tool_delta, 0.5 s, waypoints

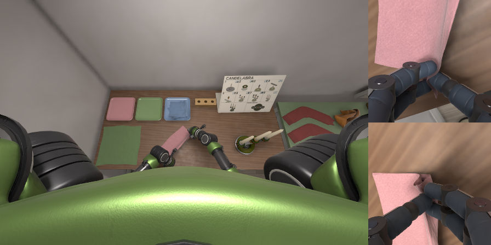R 55 944 273, -17 97 18, 69 24 -68, 0, tips 0 -6 144, 12 3 147, -12 1 146. L -118 944 102, -20 96 20, 76 28 -59, 0, tips 0 8 145, 12 -1 146, -12 -3 147. Base. Head 0 69. Camera 997, 0 93 36, 100 0 0

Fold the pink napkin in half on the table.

R501532517500500500500t500531479i500474484m500474484 L495532516499500504500t500469479i500525484m500526484 B500500500
